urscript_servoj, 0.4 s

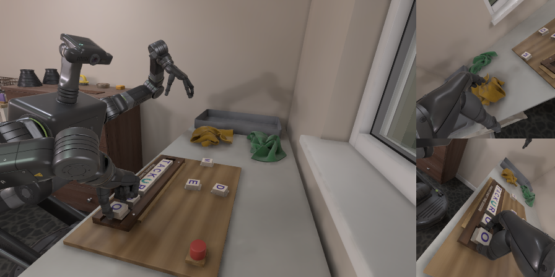R joints 136 72 -108 103 131 -76 -58, 468 -286 49, 0 0 -100, 7 100 0, 18, tips 16 23 124, 16 68 125, 6 45 63, -10 43 56, -22 42 51. L joints 140 69 -66 114 96 -108 46, 427 316 243, 0 0 -100, -100 0 0, 96, tips 15 12 123, 21 -106 124, 4 -106 125, -13 -107 122, -28 -104 102. Torso joints 100. Base. Camera 757 -692 412, -16 93 -34, 98 19 6
servoj([2.3704, 1.2493, -1.8847, 1.8005, 2.2905, -1.3195, -1.0048]) # right
rq_move(206) # right
set_thumb([0.016, 0.023, 0.124]) # right
set_index([0.016, 0.068, 0.125]) # right
set_middle([0.006, 0.045, 0.063]) # right
set_ring([-0.010, 0.043, 0.056]) # right
set_little([-0.022, 0.042, 0.051]) # right
servoj([2.4362, 1.2047, -1.1551, 1.9904, 1.6794, -1.8877, 0.7974]) # left
rq_move(0) # left
set_thumb([0.015, 0.012, 0.123]) # left
set_index([0.021, -0.106, 0.124]) # left
set_middle([0.004, -0.106, 0.125]) # left
set_ring([-0.013, -0.107, 0.122]) # left
set_little([-0.028, -0.104, 0.102]) # left
set_torso([0.100])
set_base([0.000, 0.000, 0.0000])

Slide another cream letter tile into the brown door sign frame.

servoj([2.3447, 1.2503, -1.8879, 1.8175, 2.2766, -1.2880, -1.0067]) # right
rq_move(246) # right
set_thumb([0.017, 0.042, 0.120]) # right
set_index([0.018, 0.049, 0.120]) # right
set_ring([-0.011, 0.044, 0.056]) # right
set_little([-0.021, 0.042, 0.051]) # right
set_base([0.000, 0.000, 0.0001])
